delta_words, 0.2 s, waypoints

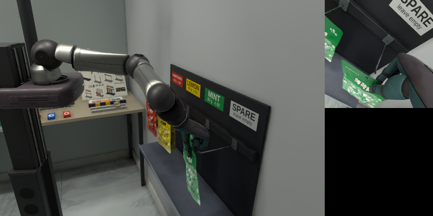R 97 405 649, 0 100 0, 93 0 36, 0, tips 19 38 127, 17 53 126, 6 44 70, -10 41 62, -21 39 57. Camera 1522, 0 36 93, 100 0 0

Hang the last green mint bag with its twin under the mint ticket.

R left 33 up 7 away 39 tipaway 0 open 1t496512497i501493498m500500500r500500500l501500501
